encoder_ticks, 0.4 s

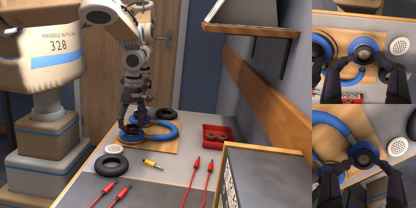R joints 105 -1 -118 93 -61 11 -51, 366 -71 47, 0 0 -100, -57 -82 0, 45, tips 0 -31 145, 0 30 146. L joints 100 0 -111 91 -69 7 98, 366 66 47, 0 0 -100, -13 99 0, 45, tips 0 32 145, 0 -30 146. Torso joints 443. Base. Camera 554 -838 419, -13 93 -34, 98 16 6
3242,2035,704,3110,1356,2173,1469,45,0,-31,145,0,30,146,3184,2044,791,3079,1259,2129,3166,45,0,32,145,0,-30,146,443,0,0,2048

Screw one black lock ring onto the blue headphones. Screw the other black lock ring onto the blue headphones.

3298,2005,621,3128,1457,2212,941,30,0,2,132,0,-16,122,3160,2052,827,3071,1219,2109,3721,30,0,-3,131,0,18,122,440,0,0,2048
